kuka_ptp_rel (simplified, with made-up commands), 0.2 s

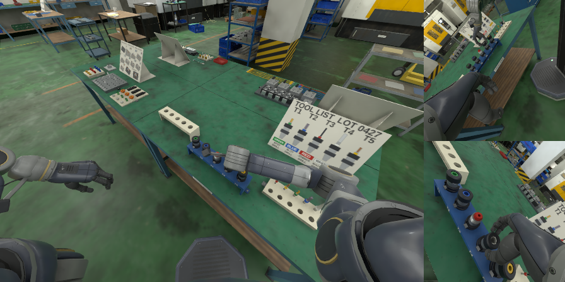R joints 41 55 -97 112 18 -94 83, 451 -118 144, 0 0 -100, 96 -28 0, 44, tips 14 17 124, 24 76 125, 6 77 125, -10 43 57, -22 41 51. L joints 94 61 -71 96 99 -101 -73, 341 375 224, 0 0 -100, -25 97 0, 40, tips 15 -19 124, 24 -74 125, 7 -74 125, -10 -40 66, -21 -39 60. Torso joints 705. Base. Camera 110 -4 712, 64 -6 -77, -9 -100 0

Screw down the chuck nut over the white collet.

R: PTP_REL {A1 9.30, A2 6.71, A3 -4.75, A4 1.64, A5 9.85, A6 20.70, A7 -21.13}
R: GRIP(45.7)
R: SET_middle({middle_x 0.0, middle_y -1.0, middle_z 0.0})
R: SET_ring({ring_x 0.1, ring_y -2.2, ring_z 3.6})
R: SET_little({little_x 0.4, little_y -0.4, little_z 2.6})
L: PTP_REL {A1 -0.10, A2 0.10, A3 0.08, A4 -0.21, A5 0.09, A6 -0.05, A7 -0.07}
L: GRIP(40.2)
